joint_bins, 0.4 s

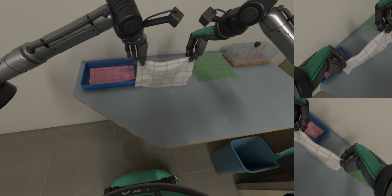R joints 48 61 -25 119 63 -83 33, 501 -245 200, 0 9 -100, 99 14 1, 0, tips 15 44 122, 21 55 125, 4 54 124, -13 50 122, -27 52 109. L joints 85 20 -70 105 49 -91 69, 498 -56 202, -1 -8 -100, -99 14 -1, 0, tips 15 -44 122, 21 -57 126, 4 -54 125, -12 -50 121, -28 -52 109. Torso joints 246. Base. Head -9 46. Camera 131 -12 470, 60 -10 -80, -15 -99 2

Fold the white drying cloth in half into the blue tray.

157 89 102 106 104 114 133 0 128 128 128 128 128 128 128 128 128 128 128 128 128 128 128 126 149 135 121 136 142 104 0 128 128 128 128 128 128 128 128 128 128 128 128 128 128 128 129 128 128 128 128 128
